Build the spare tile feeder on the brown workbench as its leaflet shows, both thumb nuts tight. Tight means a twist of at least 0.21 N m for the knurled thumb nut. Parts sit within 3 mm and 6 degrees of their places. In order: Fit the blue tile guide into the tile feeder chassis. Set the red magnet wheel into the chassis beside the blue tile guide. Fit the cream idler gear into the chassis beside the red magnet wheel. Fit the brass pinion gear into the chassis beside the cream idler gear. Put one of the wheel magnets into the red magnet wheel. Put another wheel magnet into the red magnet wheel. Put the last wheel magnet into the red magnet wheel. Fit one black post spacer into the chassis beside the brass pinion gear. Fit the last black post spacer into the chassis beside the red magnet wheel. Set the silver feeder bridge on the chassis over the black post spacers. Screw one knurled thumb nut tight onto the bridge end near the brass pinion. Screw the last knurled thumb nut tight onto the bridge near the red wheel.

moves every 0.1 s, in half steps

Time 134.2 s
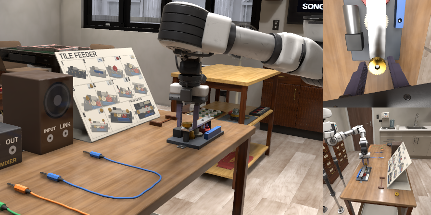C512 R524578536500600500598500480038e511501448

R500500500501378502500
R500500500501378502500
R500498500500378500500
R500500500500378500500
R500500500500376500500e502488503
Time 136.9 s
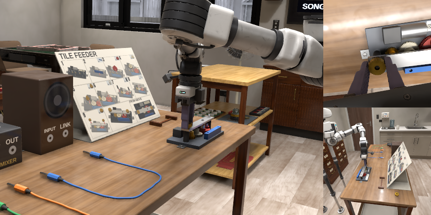C512 R524578536500600500551500586029e512497449

R499500498500614500500
R499500498500614500500
R499500498498614501500
R499500498498616501500
R499500498500616500500e498520497
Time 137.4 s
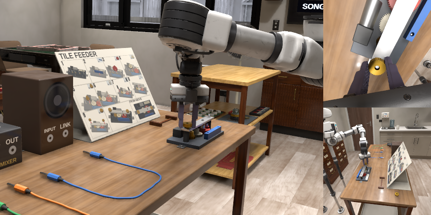C512 R524578536500600500600500500029e511500448

R499500498500614500500
R499500498500614500500
R499500498498614501500
R499500498498614501500
R497500499499616498500
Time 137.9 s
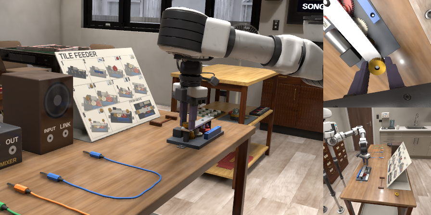C512 R524578536500600500551500414029e511504447

R497500499499616498500
R497500499500614500500
R497500499498614501500
R497500499498614501500
R497500499500614500500
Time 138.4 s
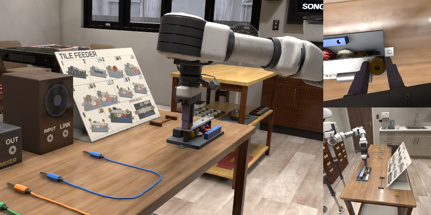C512 R524578536500600500453500412029e510506447

R497500499500608500500
R497500499500596500500
R497500499500578500500
R497500499500560500500
R497500499500540500500
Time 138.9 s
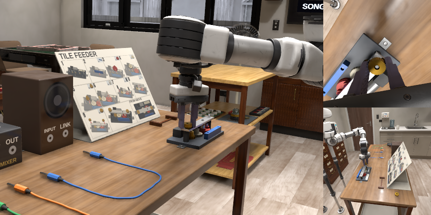C512 R524578536500600500406500465030e510508447

hold
hold
R499500498500504500500
R499500498500520500500
R499500498498534501500
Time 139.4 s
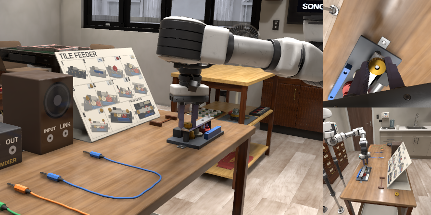C512 R524578536501600500403501478029e510508447

R497500499498528501500
hold
hold
hold
R498500501500520500500
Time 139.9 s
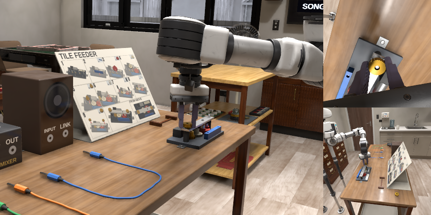C512 R524578536500600499401500487029e510508447

R498500501500538500500
R497500499500532500500
hold
hold
hold
R500500500500500500500
hold
hold
hold
R500500500
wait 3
R500500500500500500513
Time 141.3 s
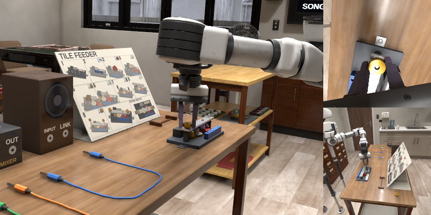C512 R524578536501600500400501504029e510508447

hold
hold
hold
R500496500
R500484500
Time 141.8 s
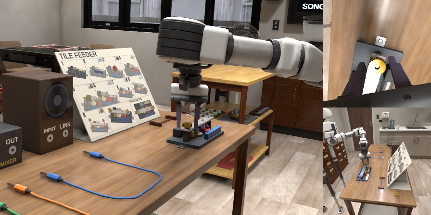C512 R524578536501600500400501504042e510508447

R499466498
R499448498
R500438500
R500444500
R500458500
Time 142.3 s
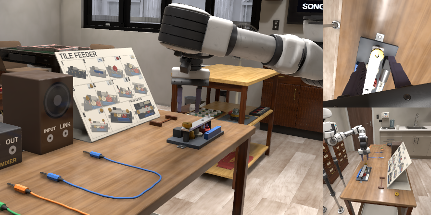C512 R524565536500600500400500504042e511502446

R500478500
hold
hold
hold
B500498500
B501494500
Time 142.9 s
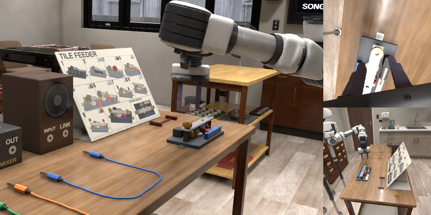C512 R524563536500600500400500504042e512501446

B502488500
B502481500
B503475500
B503470500
B504466500
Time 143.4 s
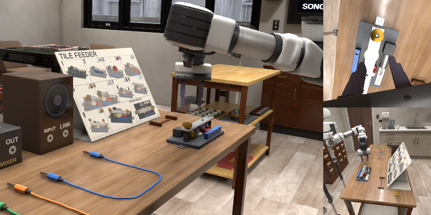C512 R527563548501600500400501504042e514501456

B504463500
B505460500
B505458501
B505457501
B505457500
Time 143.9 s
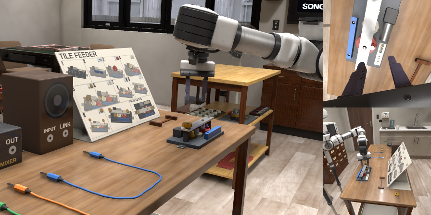C512 R532563569500600500400501504042e520501477

B505458500
B505460500
B504463500
B504467500
B503472500
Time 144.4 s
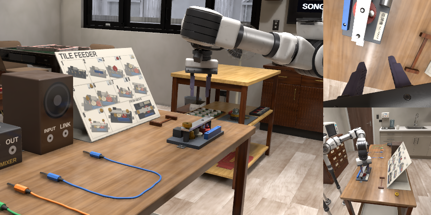C512 R537563588500600499400500504042e525501496

B503477500
B502483500
B502489500
B501495500
hold
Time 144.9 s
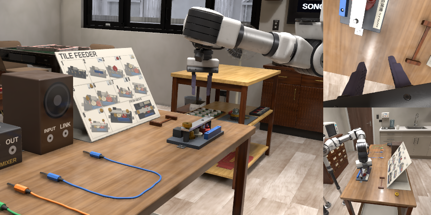C512 R539563594500600499400500504042e527501504

hold
hold
hold
hold
R498500501500498500500
R495500507501490502500
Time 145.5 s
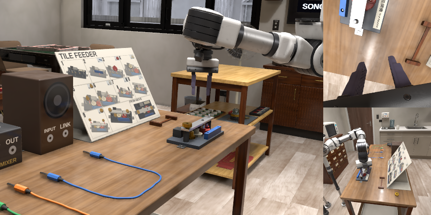C512 R539563594500600500400500502042e527501504

R487500518501476502500
R470500541503444501500
R452500563505414502500
R444500577506398503500
R440500581506392503500
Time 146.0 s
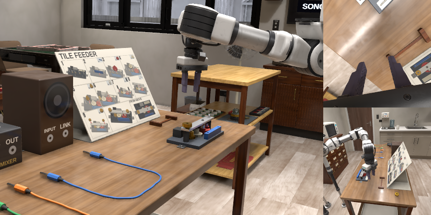C512 R528563608498600503419500441042e525498514

R439500579505388504500
R436500579504388507500
R435500577502388508500
R434504575502388508500
R432524572500388509500
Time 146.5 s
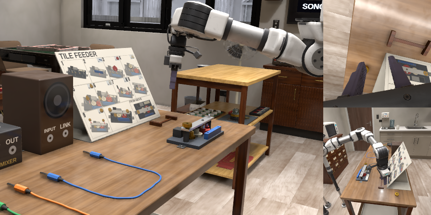C512 R512564628491600499507499400042e525496536

R428548567499388510500
R423576559498390508500
R422590550497394506500
R438584537496416505500
R458562523497444504500
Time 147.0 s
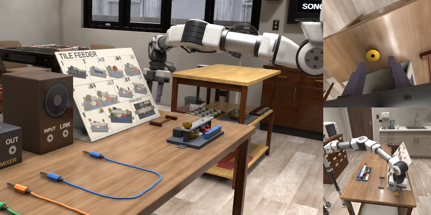C512 R494583641492599487581499442042e529508563

R478534510499472503500
hold
hold
hold
R502512499
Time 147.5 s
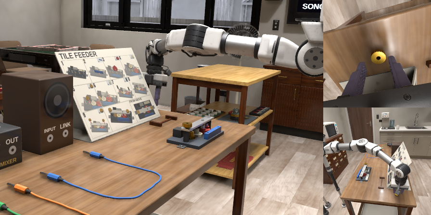C512 R492585642492599486586500448042e530512567

R505524497
R504530495
R501526497
R500520500
R501512502
